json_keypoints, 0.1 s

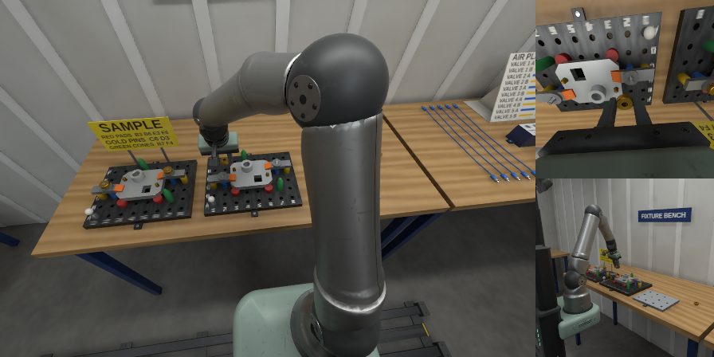R 521 227 145, 26 0 -97, 0 100 0, 29. Base. Camera 8 141 665, 62 -7 -78, -12 -99 0
{"arm": {"points": [490.5, 227.0, 261.3, 521.4, 202.2, 145.4, 521.4, 251.0, 145.2]}, "base": [0.0, 0.0, 0.000]}

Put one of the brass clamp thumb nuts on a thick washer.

{"arm": {"points": [477.7, 242.8, 244.3, 508.3, 232.7, 128.2, 508.3, 252.7, 128.2]}, "base": [0.0, -0.2, 0.000]}
